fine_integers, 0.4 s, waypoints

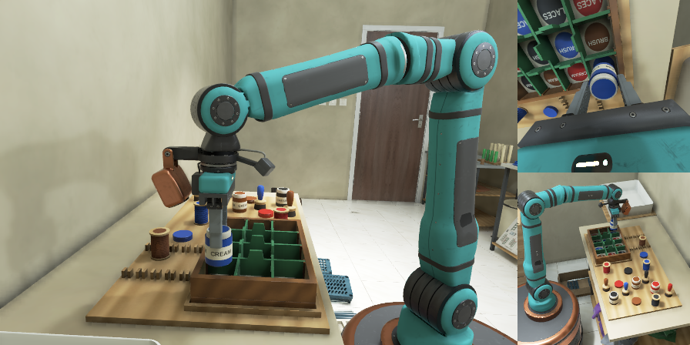R 639 162 134, 0 0 -100, 12 99 -1, 49. Camera 619 707 366, -9 -97 -21, -100 9 3
63870,16225,13425,-1939,-31326,79,4914

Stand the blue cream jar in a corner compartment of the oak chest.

63910,16178,11227,-1948,-31490,84,4295
